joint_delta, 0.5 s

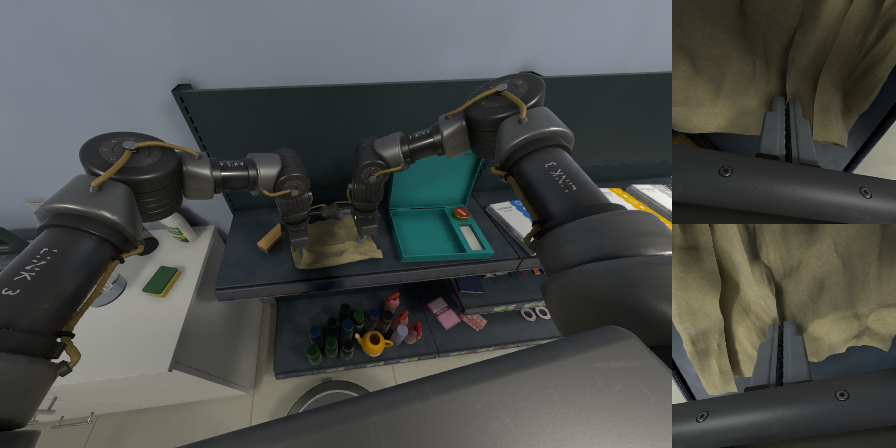R joints 100 20 -124 96 -59 6 75, 533 -187 13, 0 0 -100, 100 0 0, 3. L joints 93 -4 -113 76 -68 9 81, 531 -1 13, 0 0 -100, -100 -1 0, 2. Torso joints 859. Base. Head -13 49. Camera 125 -17 578, 65 -14 -75, -22 -98 0

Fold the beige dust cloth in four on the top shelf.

R519500489512507511510497 L509504506510494505504502 T498 B500500500
